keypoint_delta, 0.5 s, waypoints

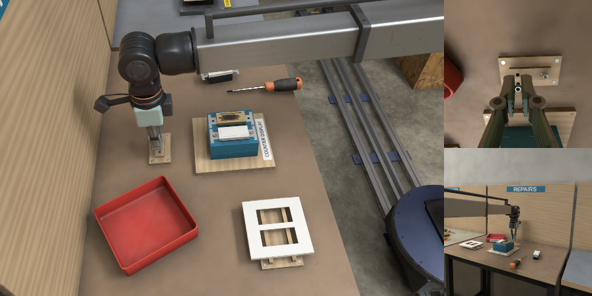R -148 647 551, 0 100 0, -10 0 99, 7. Base. Camera 700, 0 77 63, 100 0 0

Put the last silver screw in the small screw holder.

R496509499499499507500499492
